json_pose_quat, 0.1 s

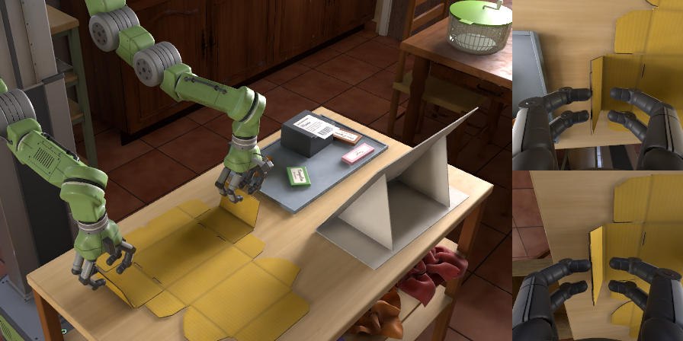R 602 -205 67, 0 7 -100, 1 100 7, 23, tips 18 -15 125, 18 23 130, -18 23 130, -18 -23 130. L 609 202 67, 1 -7 -100, -1 -100 7, 23, tips 18 23 131, 18 -16 126, -18 -19 129, -18 23 131. Base. Camera 1498 -717 1068, -55 60 -59, 73 69 3
{"right": {"position": [0.602, -0.205, 0.067], "rotation": [0.002, 0.003, 0.999, 0.036], "gripper": 0.023, "thumb": [0.018, -0.015, 0.125], "index": [0.018, 0.023, 0.130], "middle": [-0.018, 0.023, 0.130], "ring": [-0.018, -0.023, 0.130]}, "left": {"position": [0.609, 0.202, 0.067], "rotation": [0.035, 0.999, -0.004, 0.007], "gripper": 0.023, "thumb": [0.018, 0.023, 0.131], "index": [0.018, -0.016, 0.126], "middle": [-0.018, -0.019, 0.129], "ring": [-0.018, 0.023, 0.131]}, "base": [0.000, 0.000, 0.000]}

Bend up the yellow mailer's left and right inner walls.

{"right": {"position": [0.603, -0.179, 0.070], "rotation": [0.001, 0.005, 0.999, 0.040], "gripper": 0.021, "thumb": [0.018, -0.014, 0.127]}, "left": {"position": [0.608, 0.175, 0.070], "rotation": [0.039, 0.999, -0.007, 0.001], "gripper": 0.019, "index": [0.018, -0.012, 0.128], "middle": [-0.018, -0.022, 0.130]}}
